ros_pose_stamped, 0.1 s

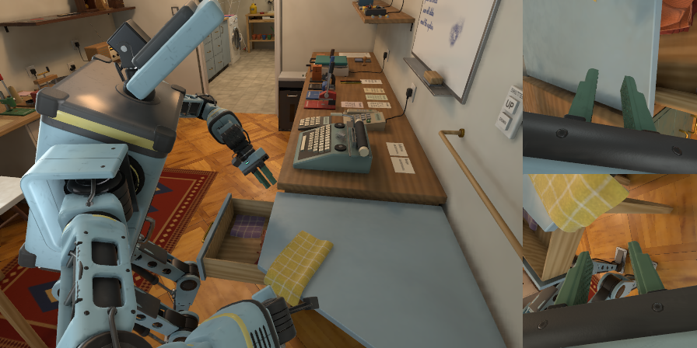R 380 -291 767, 11 62 -78, 38 -75 -54, 40. L 444 141 844, 54 -45 -71, -55 45 -70, 26. Base. Camera 312 -733 1459, 10 83 -55, 99 -14 -4
right_pose: {position: {x: 0.3804, y: -0.2915, z: 0.7669}, orientation: {x: -0.927, y: -0.167, z: -0.116, w: 0.314}}
right_gripper: {position: 0.0404}
left_pose: {position: {x: 0.4438, y: 0.1412, z: 0.8444}, orientation: {x: -0.395, y: 0.837, z: -0.343, w: 0.160}}
left_gripper: {position: 0.0265}
base: {forward: 0.0000, left: 0.0000, turn_left: 0.000}

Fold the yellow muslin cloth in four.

right_pose: {position: {x: 0.3803, y: -0.2900, z: 0.7675}, orientation: {x: -0.922, y: -0.126, z: -0.089, w: 0.355}}
left_pose: {position: {x: 0.4413, y: 0.1452, z: 0.8466}, orientation: {x: -0.395, y: 0.838, z: -0.342, w: 0.157}}
